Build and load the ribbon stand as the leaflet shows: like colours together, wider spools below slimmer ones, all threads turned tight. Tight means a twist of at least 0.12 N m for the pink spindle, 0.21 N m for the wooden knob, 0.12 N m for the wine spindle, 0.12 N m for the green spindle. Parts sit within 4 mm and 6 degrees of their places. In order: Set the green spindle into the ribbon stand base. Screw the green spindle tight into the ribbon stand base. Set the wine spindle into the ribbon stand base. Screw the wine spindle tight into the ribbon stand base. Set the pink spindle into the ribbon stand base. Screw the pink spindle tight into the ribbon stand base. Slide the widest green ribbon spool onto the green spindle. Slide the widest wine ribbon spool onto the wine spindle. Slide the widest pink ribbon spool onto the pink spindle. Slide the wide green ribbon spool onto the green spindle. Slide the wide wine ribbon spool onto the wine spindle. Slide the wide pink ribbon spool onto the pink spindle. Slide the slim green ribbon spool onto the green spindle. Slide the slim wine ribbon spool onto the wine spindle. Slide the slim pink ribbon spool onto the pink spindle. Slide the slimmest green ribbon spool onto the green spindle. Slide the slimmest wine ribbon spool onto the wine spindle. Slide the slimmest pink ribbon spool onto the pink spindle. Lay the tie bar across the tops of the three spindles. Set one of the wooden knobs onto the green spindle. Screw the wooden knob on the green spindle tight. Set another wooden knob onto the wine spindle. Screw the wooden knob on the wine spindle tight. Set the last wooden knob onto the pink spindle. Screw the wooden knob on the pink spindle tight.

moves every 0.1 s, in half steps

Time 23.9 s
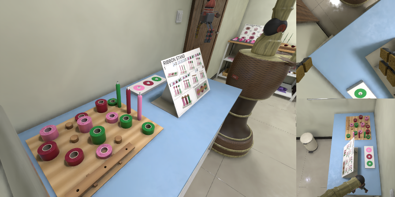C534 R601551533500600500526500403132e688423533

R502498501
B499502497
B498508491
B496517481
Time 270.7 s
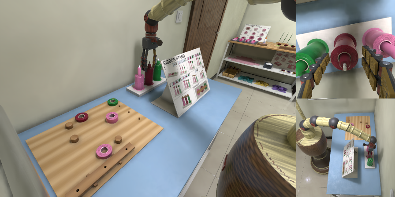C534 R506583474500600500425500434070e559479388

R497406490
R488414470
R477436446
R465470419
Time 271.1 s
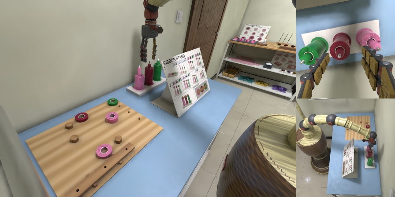C534 R503567468500600500425500434070e559469383

R456494403
R452516396
R453524398
R457532400
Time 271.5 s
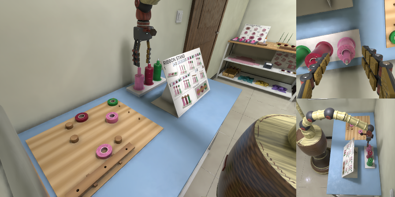C534 R493569449500600500425500434070e556461372

R458538402
R458540402
R457540400
R458540402500502500500
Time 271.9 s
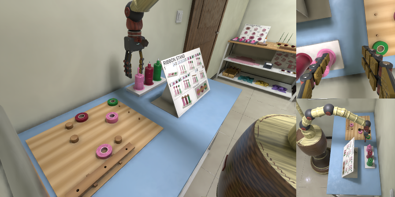C534 R484578429501600500425501434070e550459364

R458540402
R456542403
R457542405
R459542404
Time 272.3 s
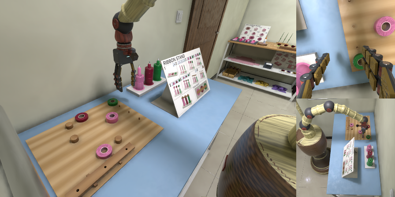C534 R475587409501600501424501435070e544459355

R460540406
R461540407
R462536414
R467530427
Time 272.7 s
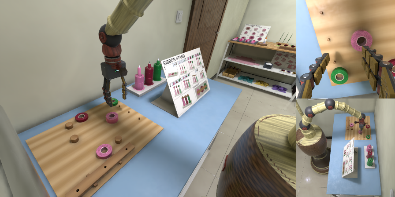C534 R466596391501600501424501435070e537462347

R477524442
R486516462
R492508477
R497500490
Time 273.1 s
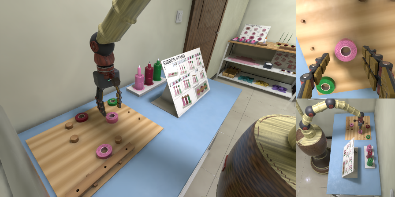C534 R462600381501600501424501435070e534464344

R501496497
hold
hold
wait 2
R504496503
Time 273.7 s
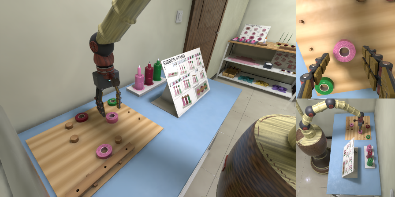C534 R461600381501600500424501434070e534464343

R505496504
hold
hold
hold
R503510501
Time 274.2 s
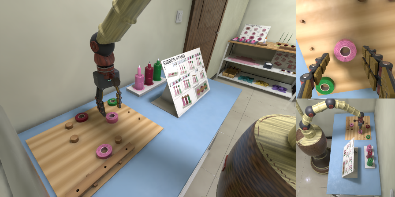C534 R462600382500600500424501434070e534464344

R503524501
R504542503
R502548504
R504542503
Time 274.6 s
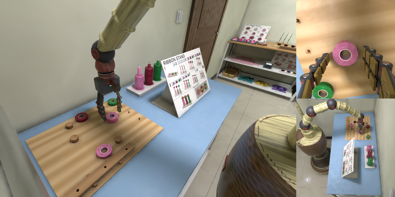C534 R462608382501600500424501434070e531469345

R503528501499502503478
R503514501
R504506500
hold
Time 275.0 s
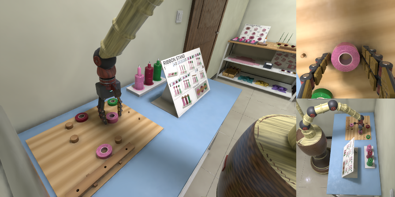C534 R462613382500600500424500435070e530472346

hold
R503498501
hold
hold
